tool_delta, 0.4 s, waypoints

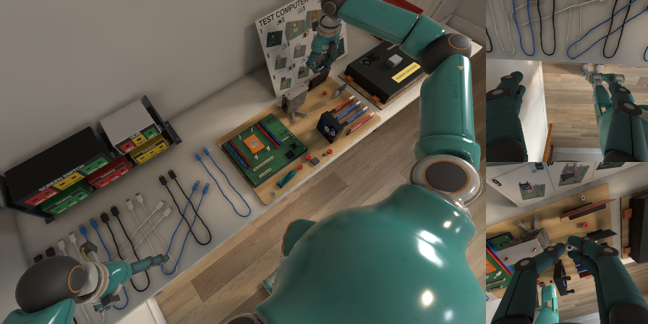R 237 628 661, 5 100 2, 93 -6 36, 2, tips 0 -10 145, 12 9 147, -12 8 146. L -274 578 -12, 0 100 0, 81 0 58, 126, tips 0 75 145, 12 -74 147, -12 -74 147. Base. Camera 795, -5 90 43, 100 5 0

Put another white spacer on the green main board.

R476402488500501485498t500502499i500499499m500500500 L500500500 B500500500
